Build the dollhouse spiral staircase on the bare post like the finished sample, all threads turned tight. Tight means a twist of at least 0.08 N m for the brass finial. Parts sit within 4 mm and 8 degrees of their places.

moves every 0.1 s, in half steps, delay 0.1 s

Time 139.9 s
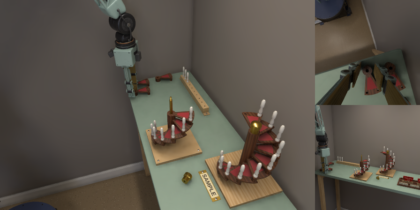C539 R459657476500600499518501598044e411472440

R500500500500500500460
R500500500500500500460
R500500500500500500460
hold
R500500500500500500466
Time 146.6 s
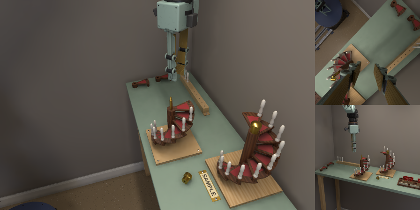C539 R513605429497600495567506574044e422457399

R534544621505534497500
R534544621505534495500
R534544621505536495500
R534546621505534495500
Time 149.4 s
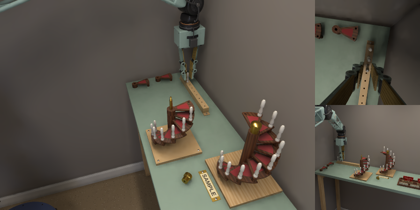C539 R530645487500600500597500526020e435515433

hold
hold
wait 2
R500484500
R500462500
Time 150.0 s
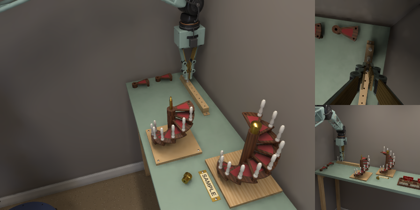C539 R530645487500600500597500526008e436515433

R498436498500502500500
R498426489500504500500
R495430462500512500500
R495438434500520500500
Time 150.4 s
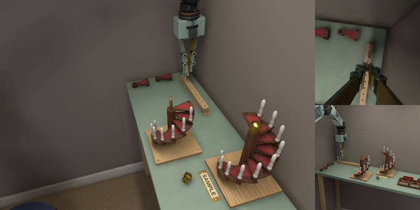C539 R529633485501600500597499524008e434506432

R493442405500528502500
R493442386499534504500
R490446378499538504500
R491450374499540504500
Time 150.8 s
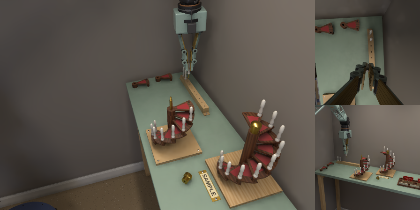C539 R528621465502600501600498502008e431486420

R489452373497540504500
R489452373497538504500
R491454374497538504500
R492456372497538504500
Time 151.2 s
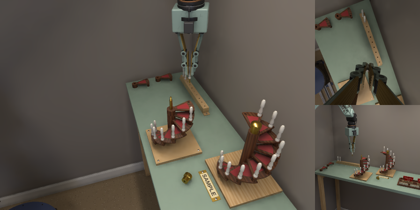C539 R526610439502600502596499474008e429469404

R492456372497540504500
R492456372495540503500
R493460374495540503500
R492468378497538504500
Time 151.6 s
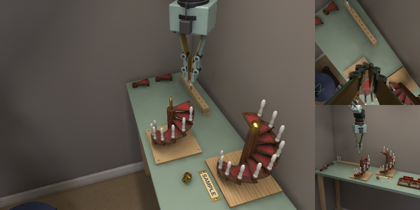C539 R523601412501600501585499447008e425457388

R493482396497532504500
R496496422498524502500
R497518454496514501500
R500528480
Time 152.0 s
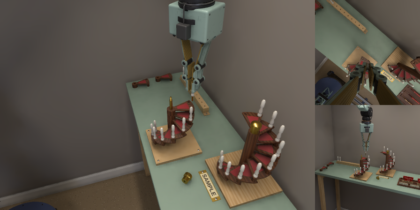C539 R522598392501600501572500430008e423451376

R501522494
hold
R500500500500500500500
hold
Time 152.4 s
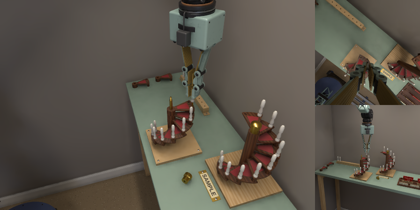C539 R522602391500600500571500430008e425452375

R500504500
R500510502
R502516502
R501520504
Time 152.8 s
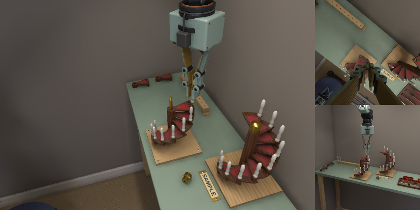C539 R522604391500600500571500430008e425453375

R499520504
R499518504
R499520504
R500520502
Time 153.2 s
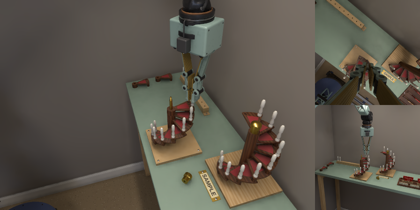C539 R522607392500600500571500430008e426455376

R500520502
R500512500
R500506500
hold
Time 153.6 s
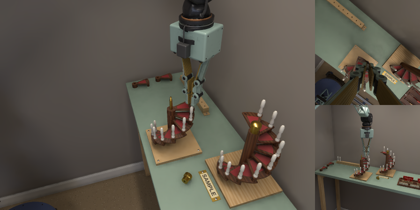C539 R522610392500600500571500430008e428457376

hold
R500500500500500500518
hold
hold
hold
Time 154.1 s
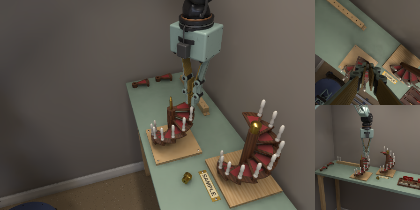C539 R522611392500600500571500430013e428457376

hold
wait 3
R500482500
R500464502
R497444505500502500500
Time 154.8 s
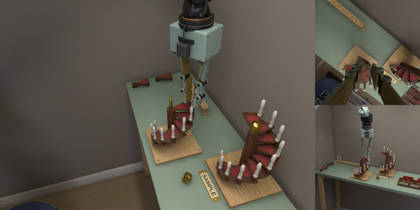C539 R522610392500600500571500430026e427456376

R493442513498504502518
R481454535498510502500
R465476560495516503500
R448504583493522505500
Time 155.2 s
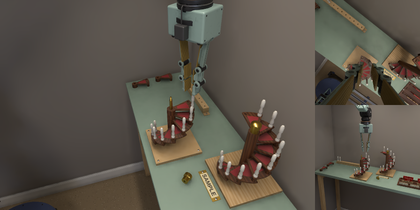C539 R519598397500600499567499426029e421449380

R439522600493526507500
R431532608494528507500
R431540608496528507500
R434544605498526510500
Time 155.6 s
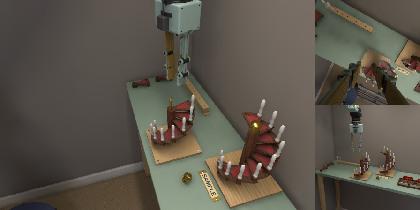C539 R508601415496600495554498416044e419449391

R434546603498526510500
R434548605500528510500
R434548605500528508500
R436546603500526508500
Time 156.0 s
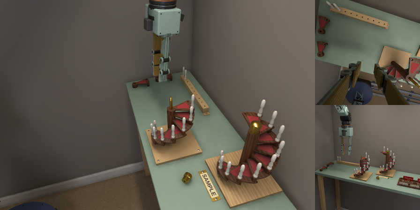C539 R494611437490599493537498407044e417454406

R434548605502526509500
R434550605502528509500
R434550603502528509500
R436552603504526509500
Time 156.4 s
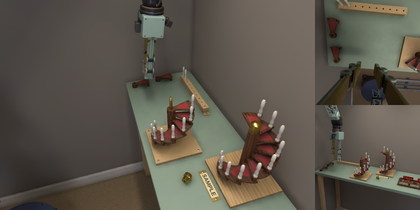C539 R480621459484599495518498402044e415461420

R436552603504526509500
R436554601504526509500
R439558598505526507500
R449560579505522507500
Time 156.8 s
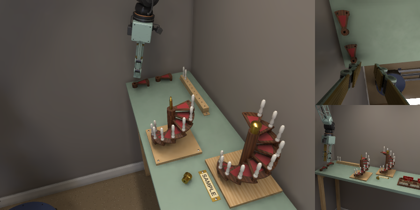C539 R466632481478597498499498400044e414469433

R463556560505516505500
R483550531505510503500
R496540511
R502524500
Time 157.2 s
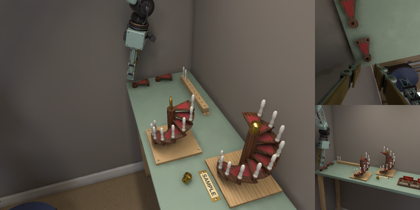C539 R458644494474597501487498401044e413478442

hold
hold
hold
R500512500
